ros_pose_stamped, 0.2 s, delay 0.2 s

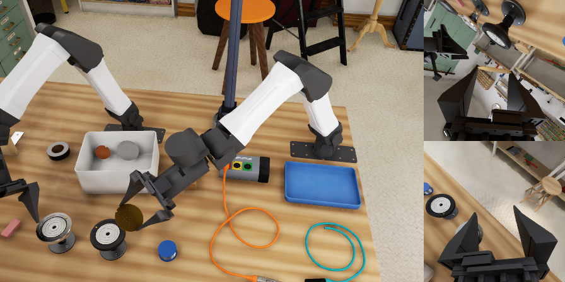R 521 -383 173, 67 47 -58, 72 -61 34, 75. L 442 -172 130, 60 -73 -34, 59 68 -43, 64. Camera 862 57 811, -70 -9 -71, -13 99 0
right_pose: {position: {x: 0.5212, y: -0.3833, z: 0.1730}, orientation: {x: -0.770, y: -0.442, z: -0.459, w: 0.042}}
right_gripper: {position: 0.0749}
left_pose: {position: {x: 0.4415, y: -0.1719, z: 0.1303}, orientation: {x: 0.168, y: 0.802, z: -0.360, w: 0.447}}
left_gripper: {position: 0.0639}

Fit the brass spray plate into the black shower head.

left_pose: {position: {x: 0.4568, y: -0.2050, z: 0.1186}, orientation: {x: 0.284, y: 0.793, z: -0.291, w: 0.454}}
left_gripper: {position: 0.0602}
